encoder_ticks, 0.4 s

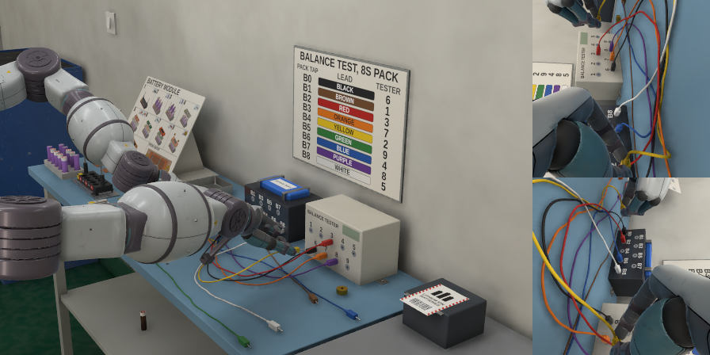R joints -25 104 50 100 103 -14 -70, 847 -497 89, 75 -26 -61, 38 92 8, 0, tips 20 45 153, 25 72 155, 8 56 78. L joints 141 9 -117 99 28 -58 44, 847 -181 59, 72 31 -62, -45 89 -9, 0, tips 20 -46 152, 25 -72 154, 9 -56 78. Torso joints 276. Base. Camera -26 -1702 763, 53 78 -32, 83 -56 0
1763,3226,2618,3184,3216,1892,1248,0,20,45,153,25,72,155,8,56,78,3653,2152,719,3173,2366,1393,2554,0,20,-46,152,25,-72,154,9,-56,78,276,0,0,2048

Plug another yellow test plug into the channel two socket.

1611,3261,2792,3082,3627,1771,770,0,24,59,148,27,58,150,8,56,79,3644,2181,710,3124,2321,1613,2478,0,23,-62,146,27,-56,148,9,-56,78,273,0,0,2048
